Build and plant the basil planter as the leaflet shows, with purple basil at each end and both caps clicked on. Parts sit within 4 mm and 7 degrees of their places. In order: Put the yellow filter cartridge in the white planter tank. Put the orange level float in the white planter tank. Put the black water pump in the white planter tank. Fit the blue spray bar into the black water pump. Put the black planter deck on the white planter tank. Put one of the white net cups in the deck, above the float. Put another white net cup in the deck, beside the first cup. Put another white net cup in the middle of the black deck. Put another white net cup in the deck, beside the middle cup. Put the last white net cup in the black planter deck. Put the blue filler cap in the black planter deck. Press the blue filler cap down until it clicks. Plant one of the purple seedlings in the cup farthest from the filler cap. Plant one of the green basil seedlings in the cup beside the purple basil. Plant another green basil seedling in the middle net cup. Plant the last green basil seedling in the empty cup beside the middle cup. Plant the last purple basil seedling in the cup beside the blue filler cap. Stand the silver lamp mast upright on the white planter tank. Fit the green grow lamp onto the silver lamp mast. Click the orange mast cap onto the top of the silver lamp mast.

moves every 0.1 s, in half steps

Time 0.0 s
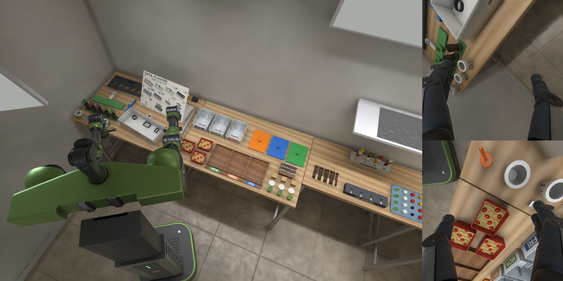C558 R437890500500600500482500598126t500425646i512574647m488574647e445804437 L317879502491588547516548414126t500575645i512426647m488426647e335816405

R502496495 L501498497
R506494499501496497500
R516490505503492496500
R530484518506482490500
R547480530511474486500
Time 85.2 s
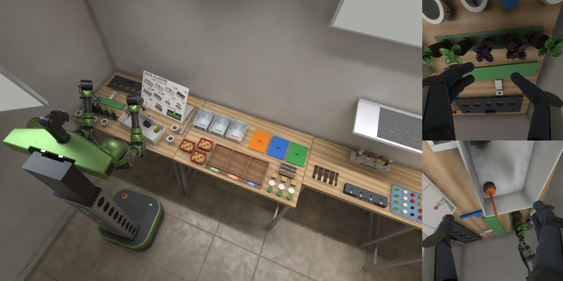C558 R347886567457589516443487419126t500425646i512574647m488574647e371881470 L266884588508599511416501554060t500539645i512462646m488462646e275881504

B497529512
B498523510
B499517507
B499511504
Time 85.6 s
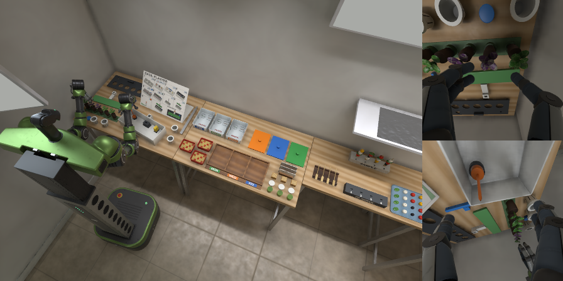C558 R334886569456589515446487417126t500425646i512574647m488574647e359881474 L252884588508599512415501552060t500539645i512462646m488462646e262881504

hold
hold
hold
R498506510503500501500
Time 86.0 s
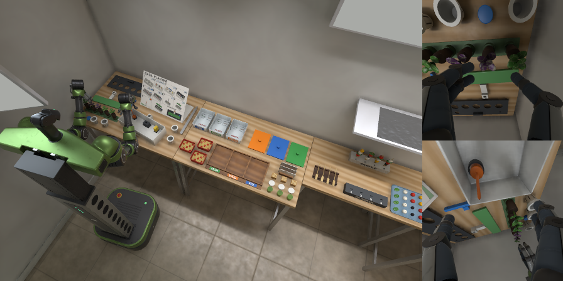C558 R334886570456588515446487417126t500425646i512574647m488574647e358881474 L252883588507599512415500552060t500539645i512462646m488462646e260881505

R491516527504498500500
R486530552507498501500
R484540574510496502500
R481550591512496505500
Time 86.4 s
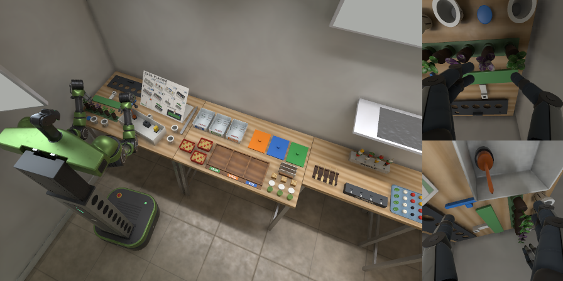C558 R332891578455588517447489416126t500425646i512574647m488574647e357880476 L251884588508599512415501552060t500539645i512462646m488462646e260881505

R479554599513496504500
R480556600513496504500
R479554594513498504500
R482544579513498504500
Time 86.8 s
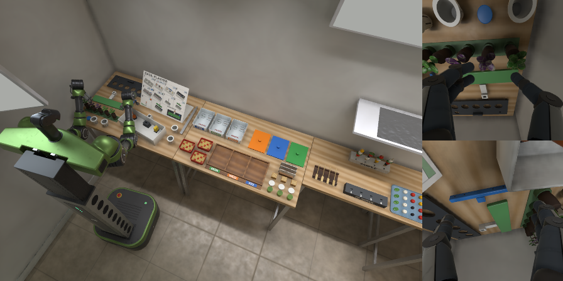C558 R329900594453585521449493414126t500425646i512574647m488574647e356874483 L252884588508599512415500552060t500539645i512462646m488462646e260881505

R486534561511498503500
hold
R498508517
hold
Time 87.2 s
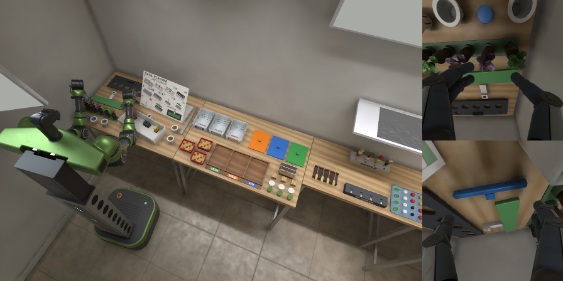C558 R327904601451584524450496413126t500425646i512574647m488574647e356870487 L252884588508599512415500552060t500539645i512462646m488462646e260881505

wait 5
R501498497
hold
hold
Rt500498499i500502499m500502499
R501498497t500491495i500509495m500509495
Rt500481489i500519489m500519489
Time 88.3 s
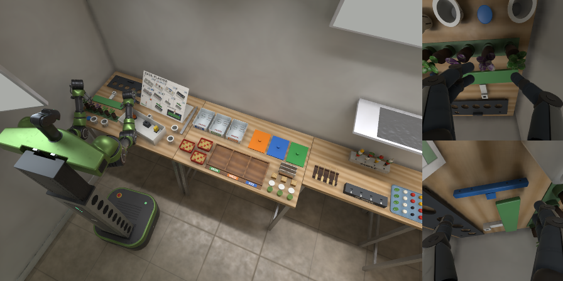C558 R327904601452584524450496414126t500423644i512576646m488576646e356869487 L252884588508599512415500552060t500539645i512462646m488462646e260881505

Rt500476484i500525485m500525485
R501498497t500480486i500521486m500521486
Rt500488490
hold
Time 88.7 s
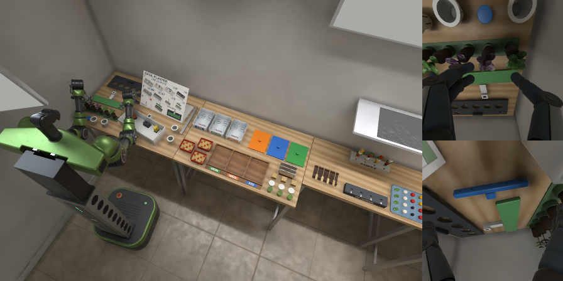C558 R327904601452584524450496414126t500398628i512600631m488600631e356869487 L252884588508599512415500552060t500539645i512462646m488462646e260881505

hold
hold
R499518498t500506504i500495503m500495503
R497540499t500506504
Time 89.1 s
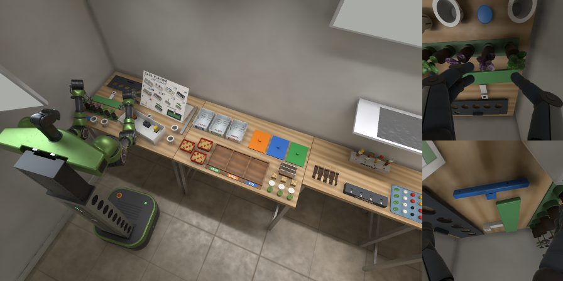C558 R327905601452584524450496414126t500400629i512600631m488600631e356869487 L252883588508599512415500552060t500539645i512462646m488462646e260881505

R497562499t500506504
R497570499t500505504i500495503m500495503
R499566498i500495503m500495503
R500552496t500506504
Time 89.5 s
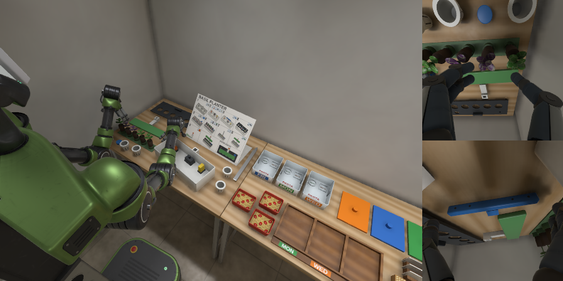C544 R440731504456584532436496424126t500406633i512594634m488594634e449685386 L364699504510599510425500566060t500539645i512462646m488462646e358697420

R499532496t500501500i500498501m500498501
Rt500508504i500493504m500493504
R500504497t500499499i500499500m500499500
hold
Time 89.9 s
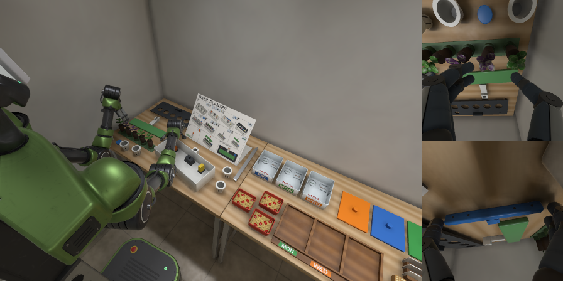C544 R440734504457584532436496424126t500410635i512590636m488590636e448686386 L364699504510599510425500566060t500539645i512462646m488462646e358697420

hold
hold
Rt500503503i500496503m500496503
Rt500511508i500489508m500489508
Rt500512508i500489508m500489508
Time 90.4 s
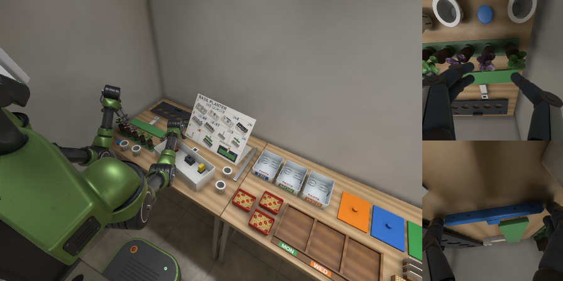C544 R440734504457584532436496424126t500413639i512586639m488586639e448686386 L364699504510599510425500566060t500539645i512462646m488462646e358697420

Rt500513508i500489507m500489507
Rt500500499i500501500m500488506
Ri500500499m500488504
Rt500502501i500496502m500499500
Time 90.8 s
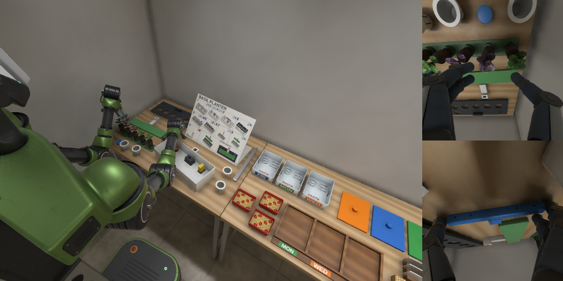C544 R440734504457584532436496424126t500415639i512587639m488572646e449685386 L364699504510599510425500566060t500539645i512462646m488462646e358697420

Rt500510505i500491504m500501500
Rt500517508i500487507m500497502
Rt500520508i500483507m500491503
Ri500482508m500491503
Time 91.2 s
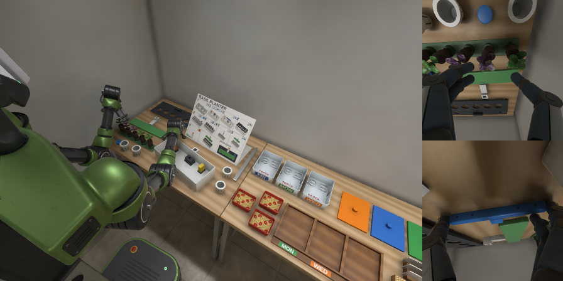C544 R440734504457584533436496424126t500420642i512587639m488569648e449686386 L364699504510599510425500566060t500539645i512462646m488462646e358697420

Ri500479509m500493502
Rt500515506i500478509
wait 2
R500486497500502503500
R500470497501504504500
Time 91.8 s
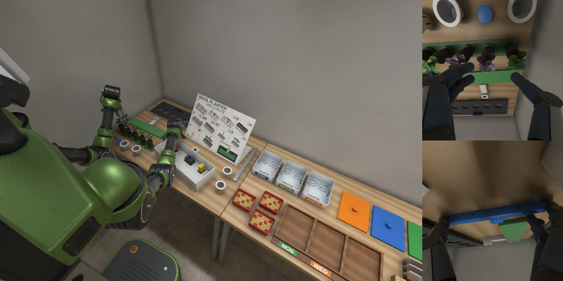C544 R440734504457584533435496424126t500420642i512587639m488564649e448686385 L364699504510599510425500566060t500539645i512462646m488462646e358697420

R502454496503510513500i500477510
R502442496504518522500
R504438495506526531500
R504434495508530537500
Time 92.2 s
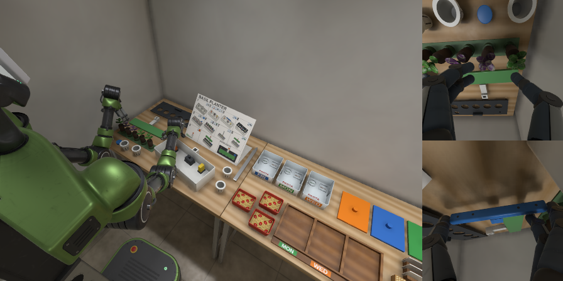C544 R440726504452579538430491429126t500421643i512587639m488564649e449687384 L364699504510599510425501566060t500539645i512462646m488462646e358697420

R504432495508532540500t500513505i500475510
R504430495508532540500
R502430493508532540500
R502428496508530540500
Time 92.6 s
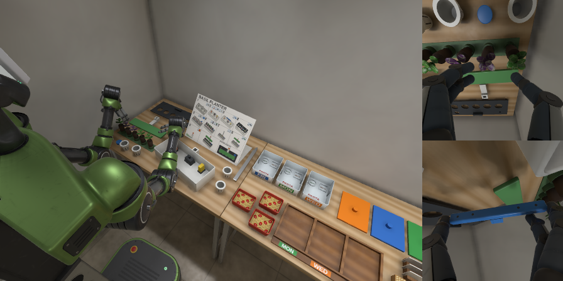C544 R440715504444566550422478442126t500421643i512587639m488564649e450691380 L364699504510599510425501566060t500539645i512462646m488462646e358697420

R502430493509530541500
R502430493509530541500
R502430493509532541500
R504430492508532540500t500513505i500474510
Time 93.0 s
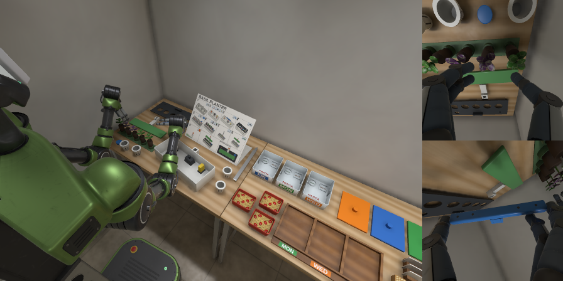C544 R440704504441551563419463454126t500421643i512587639m488564649e451693377 L364699504510599510425501566060t500539645i512462646m488462646e358697420

R504432492506530541500
R503430490507530542500
R504432489507530542500
R503432488507530542500
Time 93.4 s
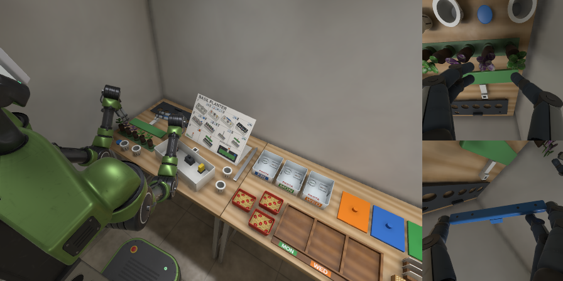C544 R440693503443535574423446466126t500420642i512586639m488564649e451696375 L364699504510599510425501566060t500539645i512462646m488462646e358697420

R505432486509530541500
R503432485509528541500
R507432482507528542500
R507432480507528542500
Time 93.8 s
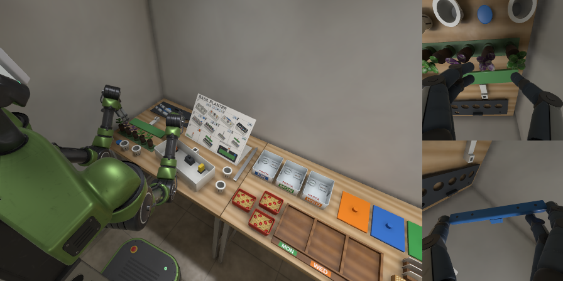C544 R441682501450519584432431475126t500420642i512586639m488564649e450698372 L364699504510599510425501566060t500539645i512462646m488462646e358697420

R510432477507528542500
R512436473507528542500t500513505i500473510
R514438469507528542500
R516440465506528544500
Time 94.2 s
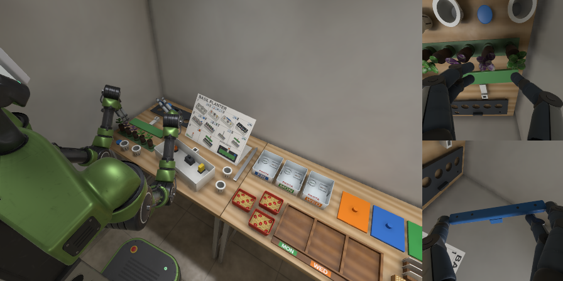C544 R443672498461505592446418482126t500419642i512586640m488564649e450699370 L364699504510599510425501566060t500539645i512462646m488462646e358697420

R518444461506528544500
R520448454506528544500
R522456450507528542500
R527460447507526542500
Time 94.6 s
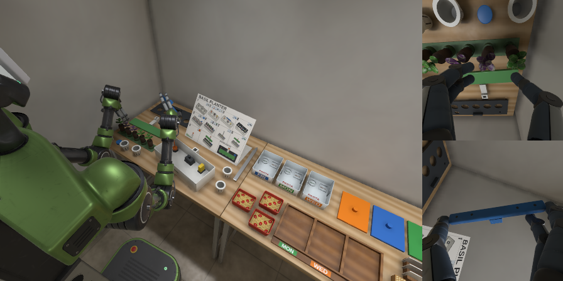C544 R446663492476495597465407486126t500419642i512585640m488564649e449702366 L364699504510599510425501566060t500539645i512462646m488462646e358697420

R528466444507526542500
R531470441506526544500
R531478439507526545500
R531482439507526545500
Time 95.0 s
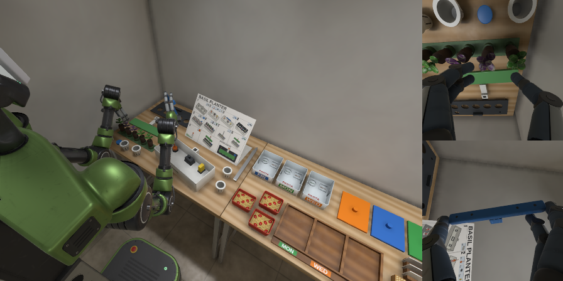C544 R451658483492488599486402487126t500419642i512585640m488564649e448705361 L364699504510599510425501566060t500539645i512462646m488462646e358697420

R532488436507526545500
R532492436506526544500
R532498436506526544500
R533502437506526544500
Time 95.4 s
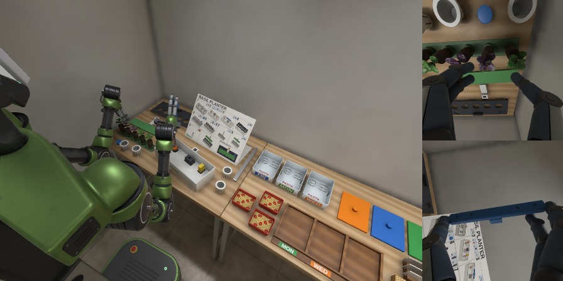C544 R457657474510485598508402484126t500419642i512585640m488564649e448708354 L364699504510599510425501566060t500539645i512462646m488462646e358697420

R533506437507524545500
R531512439507524545500
R531518439505524546500t500512505i500473510
R531524441504524545500
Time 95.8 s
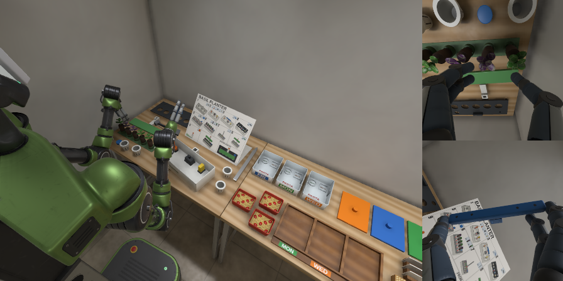C544 R462659464526486595529407479126t500419642i512585640m488564649e448712346 L364699504510599510425500566060t500539645i512462646m488462646e358697420

R529530445504524545500
R526536448504524545500
R524542452505524546500
R520548457505524546500
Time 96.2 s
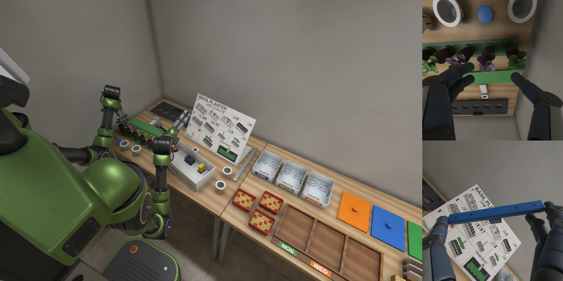C544 R467664456541493591548417472126t500418641i512584640m488564649e447714338 L364699504510599510425500566060t500539645i512462646m488462646e358697420

R518554464505524546500
R514558469505524546500
R511562474505522546500
R510564480505522546500
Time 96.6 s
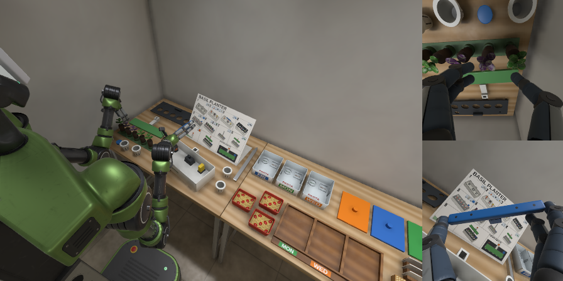C544 R469674451553502584563432462126t500418641i512584640m488564649e446716331 L364699504510599510425500566060t500539645i512462646m488462646e358697420

R508566484504522545500
R507566487504522545500
R504568489505520546500
R503566490505520546500
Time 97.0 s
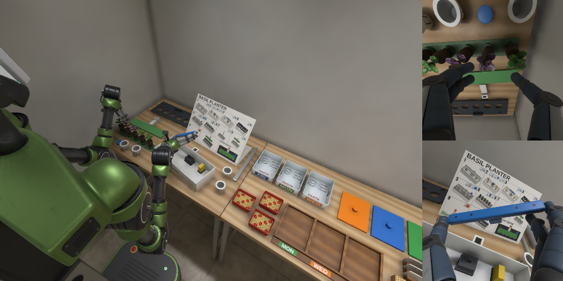C544 R471685449561515578573451452126t500418641i512584640m488564649e446716325 L364699504509599510425500566060t500539645i512462646m488462646e358697420

R502566493504520548500
R502566493504520548500
R502566496504520548500
R500568497504520548500
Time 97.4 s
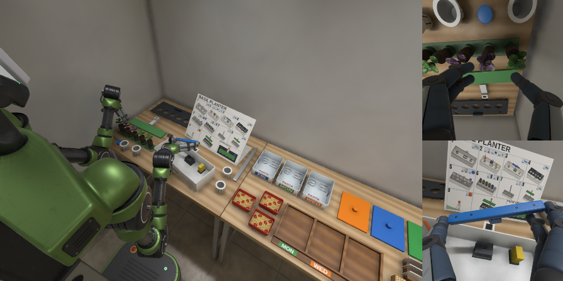C544 R471696448563530571577471443126t500418641i512584640m488564649e446717323 L364699504510599510425500566060t500539645i512462646m488462646e358697420

R500568497504520548500
R500568497504518548500
R500566497504518548500
R500562497504518545500
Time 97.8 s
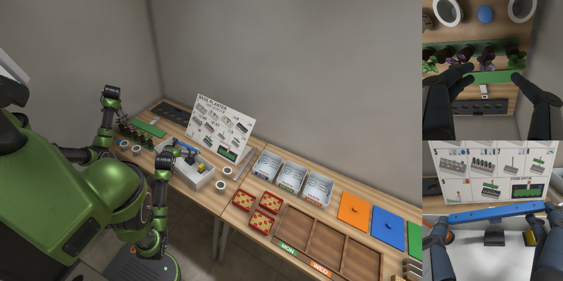C544 R471707448561545566575493435126t500418641i512584640m488564649e446717321 L364699504510599510425500566060t500539645i512462646m488462646e358697420

R502556499502514536500
R502546499502510526500
R500532497
R500516497
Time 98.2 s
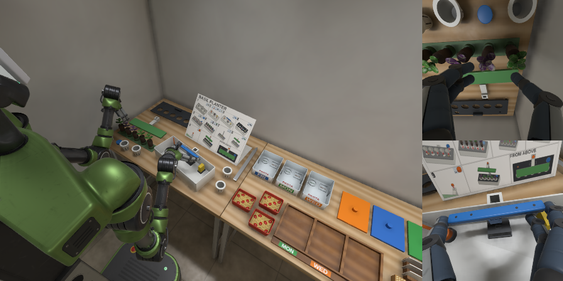C544 R471715448557554562571506430126t500418641i512584640m488564649e446717320 L364699504509599510425500566060t500539645i512462646m488462646e358697420

hold
hold
hold
R501506494501500502500
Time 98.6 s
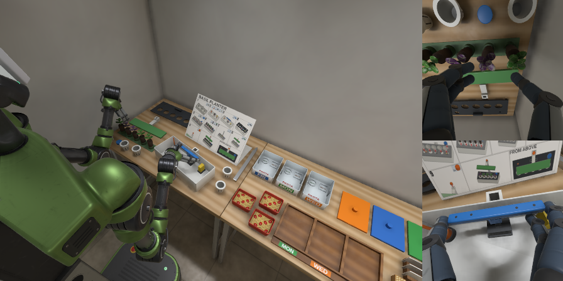C544 R471716448557554562571507430126t500418641i512584640m488564649e446717320 L364699504509599510425500566060t500539645i512462646m488462646e358697420

R504514492
R504522492
R502524493
R502526496
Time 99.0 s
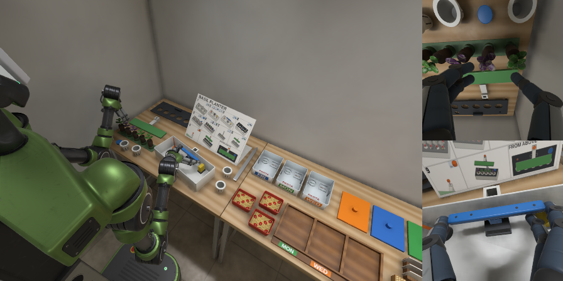C544 R472720447556554562571508430126t500418641i512584640m488564649e445717318 L364699504509599510425500566060t500539645i512462646m488462646e358697420

R500526497
R500520497
hold
hold
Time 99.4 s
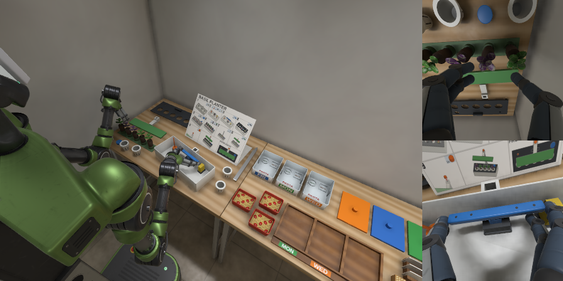C544 R472723447556554562571508430126t500418641i512584640m488564649e445717316 L364699504509599510425500566060t500539645i512462646m488462646e358697420

hold
hold
Rt500490494i500508495
Rt500486491i500511493
Rt500485490
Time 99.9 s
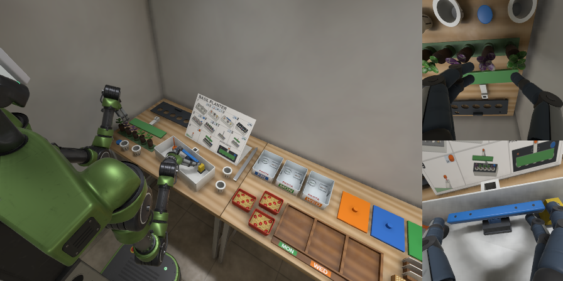C544 R472723447556554562571507430126t500409636i512591637m488564649e445717316 L364699504509599510425500566060t500539645i512462646m488462646e358697420

Rt500493495i500506497
Rt500502502i500498502
Rt500505505i500496504
Rt500506505i500496504
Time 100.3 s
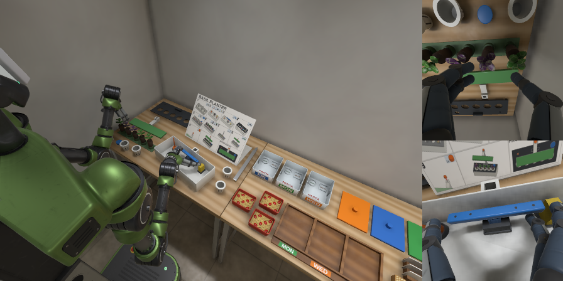C544 R472723447556554562571508430126t500407636i512592637m488564649e445717316 L364699504509599510425500566060t500539645i512462646m488462646e358697420

Rt500506504i500497502
Rt500505503
Rt500503502
hold
hold
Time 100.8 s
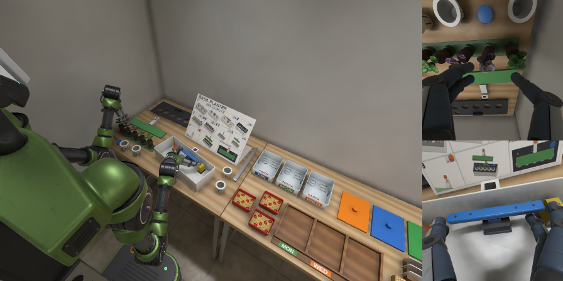C544 R472723447556554562571508430126t500413639i512589639m488564649e445717316 L364699504509599510425500566060t500539645i512462646m488462646e358697420

hold
R492490489 L500482497503500498500
R481480479 L500460497508500497500
R478468474 L499430496515500493500
R482456476500502497500 L498404494518500491500
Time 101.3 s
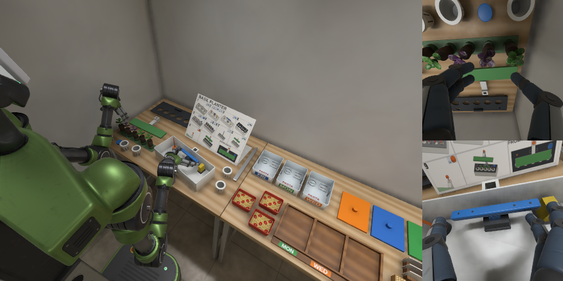C544 R470721445556554562571507430126t500413640i512589638m488564649e445717315 L364694504511598513425499566060t500539645i512462646m488462646e358696421

R488440481504502492500 L498384494524500489500
R499428483507504482500 L499372496526500488500
R511422472510504470500 L499372496526500488500
R526422458511506464500 L499376496524500489500
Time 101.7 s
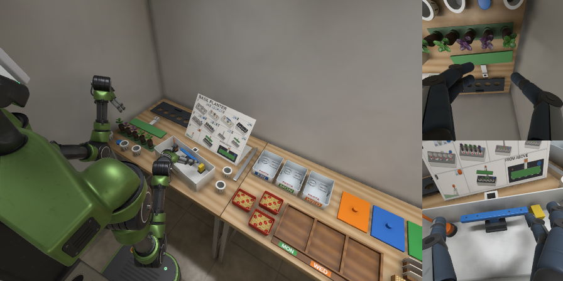C544 R469710442561548563570504429126t500413640i512589638m488564649e445717314 L364676504517595526425495566060t500539645i512462646m488462646e358692426

R533438447511506464500 L501396494520500490500
R531458449510504470500 L501418494517500492500
R522478463 L501448494
hold
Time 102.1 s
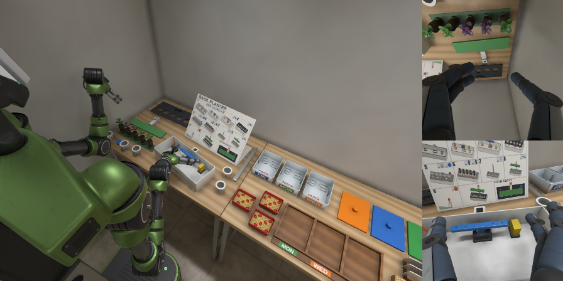C544 R474702435570534563568496427126t500413640i512589638m488564649e445716307 L364661504521591536425492565060t500539645i512462646m488462646e358687431

hold
hold
hold
hold
